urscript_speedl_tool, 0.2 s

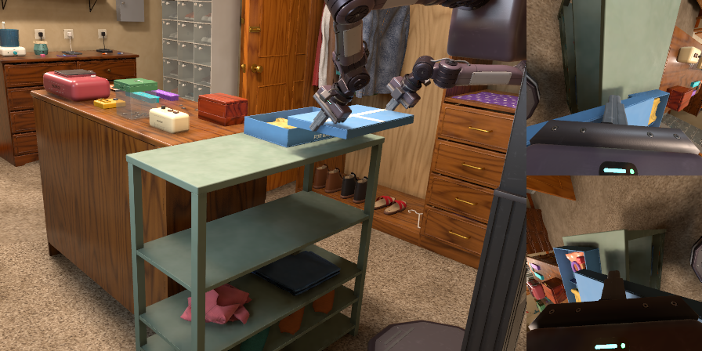R 461 346 1759, -38 81 44, 57 58 -58, 0. L 174 347 1478, -44 81 39, -56 -59 58, 0. Base. Camera 1362, 2 33 94, 100 -5 0

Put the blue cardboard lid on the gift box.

speedl(in_tool([0.019, -0.085, 0.062, 0.00, 0.00, 0.00]), a=5) # right
rq_move(255) # right
speedl(in_tool([-0.023, 0.084, 0.062, 0.00, 0.00, 0.00]), a=5) # left
rq_move(255) # left
set_base([0.000, 0.000, 0.00])
